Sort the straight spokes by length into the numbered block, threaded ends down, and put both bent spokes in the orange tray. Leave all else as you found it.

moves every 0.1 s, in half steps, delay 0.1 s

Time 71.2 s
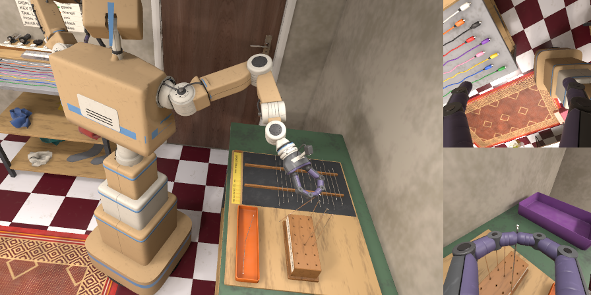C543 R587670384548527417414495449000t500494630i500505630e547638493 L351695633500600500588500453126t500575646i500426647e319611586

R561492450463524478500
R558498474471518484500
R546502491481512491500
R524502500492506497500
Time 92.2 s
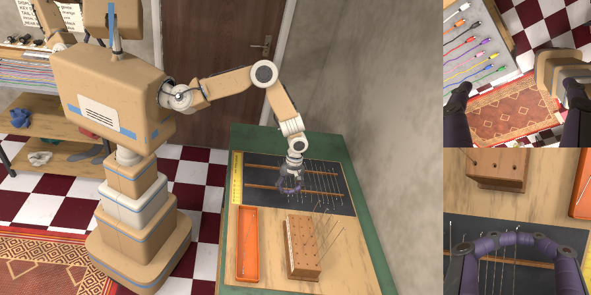C543 R585723433504594467400503497000t500493630i500505631e542620479 L351695633500600500588500453126t500575646i500426647e319611586

R492402442454490503500
R492406442454490501500
R492406442452490497500
R492408440452490495500
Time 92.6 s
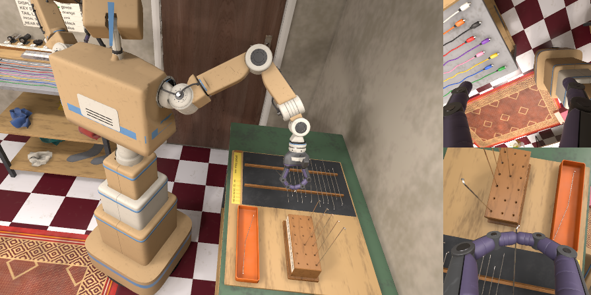C543 R584703421507579439401501490000t500493630i500505631e538618493 L351695633500600500588500453126t500575646i500426647e319611586

R492414438450490495500
R494420434447490493500
R494424432445490492500t500504497i500494496e500554556
R495432428443490490500t500505496i500493495
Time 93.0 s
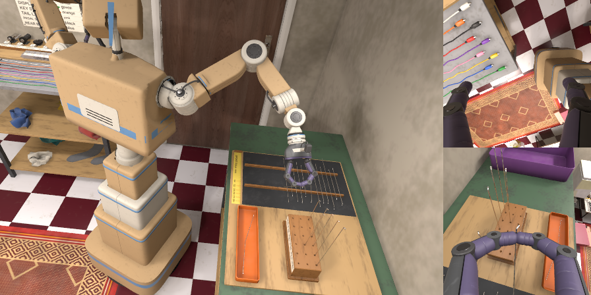C543 R583687409514555418401501483000t500493630i500504631e538625504 L351695633500600500588500453126t500575646i500426647e319611586

R497442424441490490500t500504498i500495497
R501456420441490488500
R507470421445490488500
R512486433457492489500
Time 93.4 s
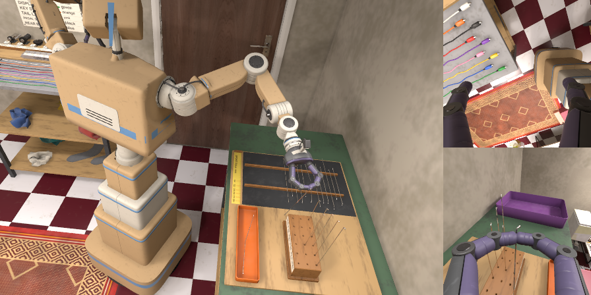C543 R583674392524513404403499475000t500493630i500504631e544645504 L351695633500600500588500453126t500575646i500426647e319611586

R513496451474494494500
R508500471
R501500490496498498500
hold
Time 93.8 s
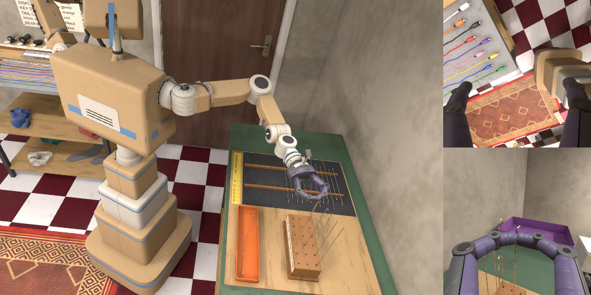C543 R586673385527501404404499473000t500493630i500504631e547655499 L351695633500600500588500453126t500575646i500426647e319611586

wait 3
R498500498
hold
R498500498
hold
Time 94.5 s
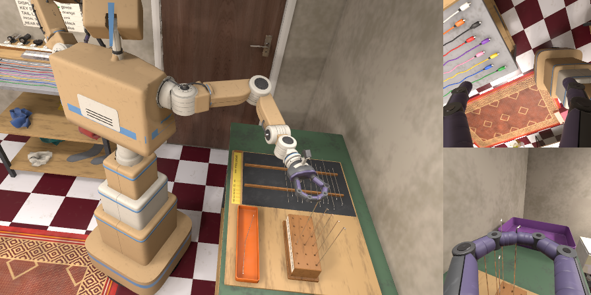C543 R586673385527500404404499473000t500493630i500504631e547655499 L351695633500600500588500453126t500575646i500426647e319611586

R498500498
hold
R498502498
R498506498
R498510498
R498514498
R498518498e497506508
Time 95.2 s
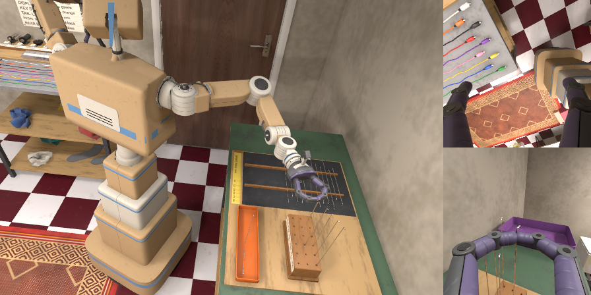C543 R586675385527500404404499473000t500493630i500504631e547657499 L351695633500600500588500453126t500575646i500426647e319611586

R498522498
R498534498
R498546498
R498554498
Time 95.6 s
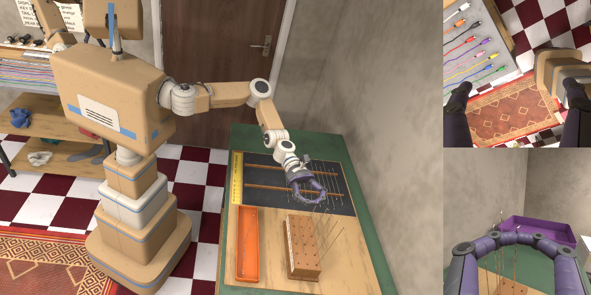C543 R586681385527500404404499473000t500493630i500504631e547661498 L351695633500600500588500453126t500575646i500426647e319611586

R498546498
R498532498
R498514498
hold
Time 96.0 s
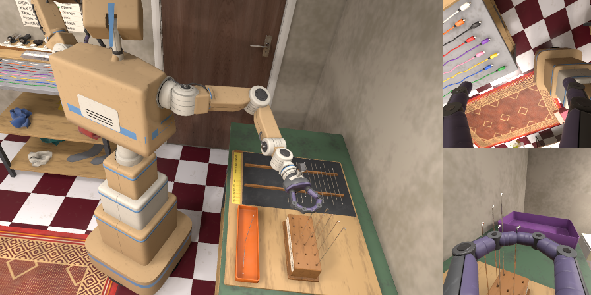C543 R586689386527500404404499473000t500493630i500504631e547666497 L351695633500600500588500453126t500575646i500426647e319611586

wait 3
Rt500502499i500497499
Rt500501500i500499500
Rt500498500i500502500
Rt500495500i500505500
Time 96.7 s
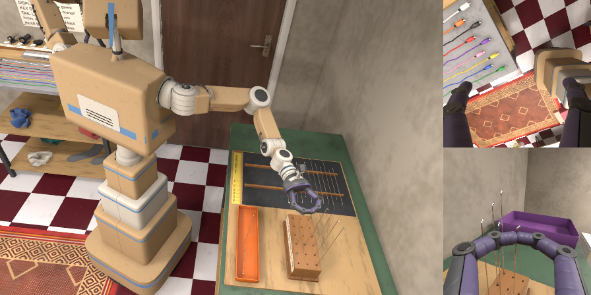C543 R586689385527500404404499473000t500493631i500504631e547666497 L351695633500600500588500453126t500575646i500426647e319611586

Rt500491500i500510500
Rt500495500i500508500
Ri500505500
hold
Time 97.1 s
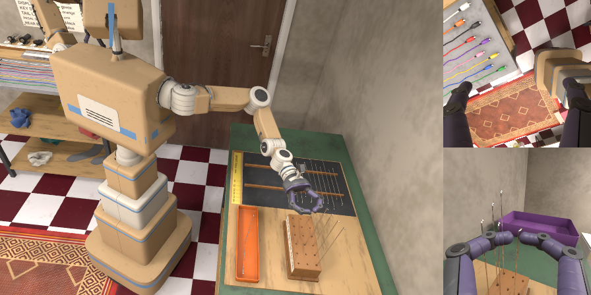C543 R586689386527500404404499473010t500486630i500513631e547666497 L351695633500600500588500453126t500575646i500426647e319611586

R495496508
R490486529
R491488549504496506500
R498504562515486517500
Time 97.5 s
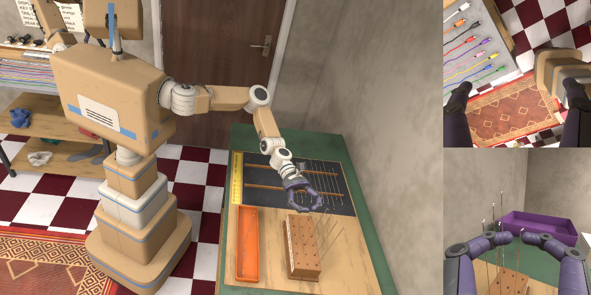C543 R585688390528500404404499472010t500486630i500514631e545663502 L351695633500600500588500453126t500575646i500426647e319611586

R505518574524474527500e470434566
R509526584526468534500e466424562 Le525498518
R510530586523464539500e464424556
R509532584519464541500
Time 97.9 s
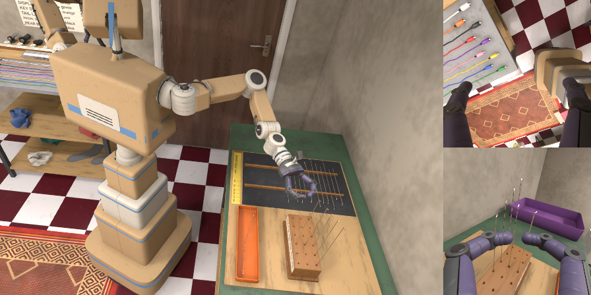C543 R587693406542522412412486454010t500486630i500514631e540649513 L351695633500600500588500453126t500575646i500426647e319611586

R511532583517462541500
R511534581513460541500
R511536583509458542500
R509536580505458540500e471456518
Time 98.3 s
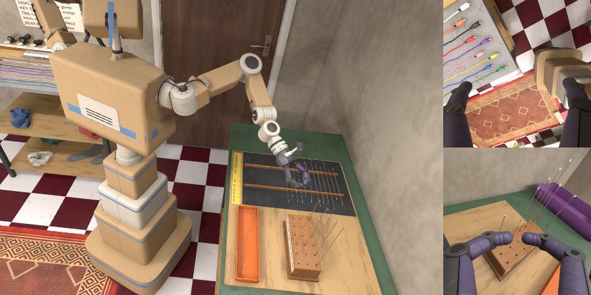C543 R590700424555544429435469431010t500486630i500514631e534638517 L351695633500600500588500453126t500575646i500426647e319611586

R509538582502456538500
R509538580502454536500
R509538582500452536500
R509540580498452534500
